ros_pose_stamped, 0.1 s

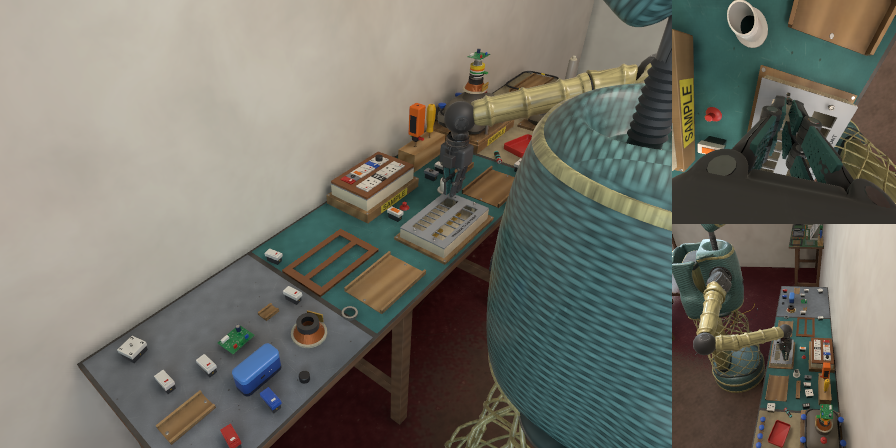R 481 -566 91, 0 0 -100, -98 18 0, 8. Camera 63 655 933, 46 -65 -61, -84 -54 -6
pose: {position: {x: 0.4811, y: -0.5661, z: 0.0910}, orientation: {x: -0.641, y: 0.768, z: -0.001, w: 0.000}}
gripper: {position: 0.0077}

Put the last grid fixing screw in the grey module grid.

pose: {position: {x: 0.4811, y: -0.5667, z: 0.0905}, orientation: {x: -0.641, y: 0.768, z: 0.000, w: 0.001}}
gripper: {position: 0.0000}
